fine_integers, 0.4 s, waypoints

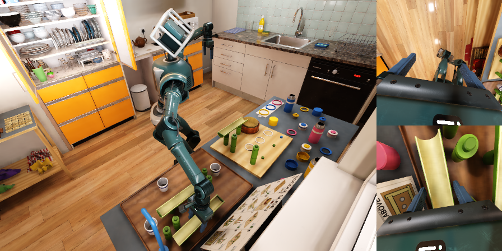R 124 -801 47, -18 -15 -97, -61 79 -1, 66. L 302 359 388, 1 0 -100, 34 -94 1, 110. Base. Camera 131 -1189 896, -2 79 -62, 100 -3 -6
12394,-80092,4708,9395,-27585,1220,6626,30200,35901,38787,30894,5431,83,11000,0,0,0

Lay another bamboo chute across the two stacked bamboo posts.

12401,-80081,4725,9387,-27548,1200,4226,30202,35895,38784,30894,5432,79,11000,7,6,-3
